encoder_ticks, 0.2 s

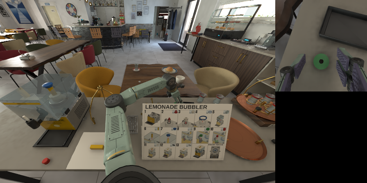R joints -12 84 82 88 90 68 13, 718 -418 59, 3 -51 -86, -100 -5 0, 60. Torso joints 597. Base. Camera 241 -14 578, 77 -13 -62, -16 -99 0
1906,3006,2979,3052,3068,2817,2195,60,597,0,0,2048

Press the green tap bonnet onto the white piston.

1904,2988,2997,3052,3084,2799,2199,60,597,0,0,2048
